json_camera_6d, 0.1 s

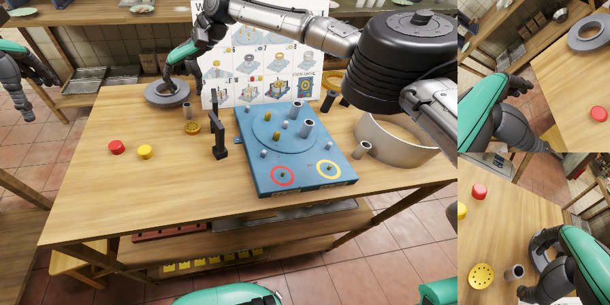R -122 -179 555, -3 65 76, -98 -17 11, 58, tips 15 10 125, 24 83 125, 7 84 125, -10 40 66, -22 39 59. L -380 -113 398, -2 63 78, 18 77 -62, 96, tips 15 12 123, 21 -106 124, 4 -106 125, -13 -107 122, -28 -104 102. Base. Head -10 42. Camera 426, 3 -63 -78
{"right": {"position": [-0.122, -0.179, 0.555], "rotation": [-0.203, 0.741, -0.640, -0.979, -0.171, 0.113], "gripper": 0.058, "thumb": [0.015, 0.010, 0.125], "index": [0.024, 0.083, 0.125], "middle": [0.007, 0.084, 0.125], "ring": [-0.010, 0.040, 0.066], "little": [-0.022, 0.039, 0.059]}, "left": {"position": [-0.380, -0.113, 0.398], "rotation": [0.983, -0.127, 0.134, 0.183, 0.767, -0.615], "gripper": 0.096, "thumb": [0.015, 0.012, 0.123], "index": [0.021, -0.106, 0.124], "middle": [0.004, -0.106, 0.125], "ring": [-0.013, -0.107, 0.122], "little": [-0.028, -0.104, 0.102]}, "base": [0.000, 0.000, 0.000], "head": [-0.171, 0.741]}

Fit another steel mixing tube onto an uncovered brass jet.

{"right": {"position": [-0.124, -0.166, 0.575], "rotation": [-0.178, 0.751, -0.636, -0.984, -0.151, 0.096], "gripper": 0.059, "thumb": [0.015, 0.010, 0.125], "index": [0.024, 0.083, 0.125], "middle": [0.007, 0.084, 0.125], "ring": [-0.010, 0.040, 0.066], "little": [-0.021, 0.039, 0.059]}, "left": {"position": [-0.380, -0.114, 0.397], "rotation": [0.983, -0.127, 0.134, 0.183, 0.767, -0.615], "gripper": 0.096, "thumb": [0.015, 0.012, 0.123], "index": [0.021, -0.106, 0.124], "middle": [0.004, -0.106, 0.125], "ring": [-0.013, -0.107, 0.122], "little": [-0.028, -0.104, 0.102]}, "base": [0.000, 0.000, 0.000], "head": [-0.171, 0.741]}
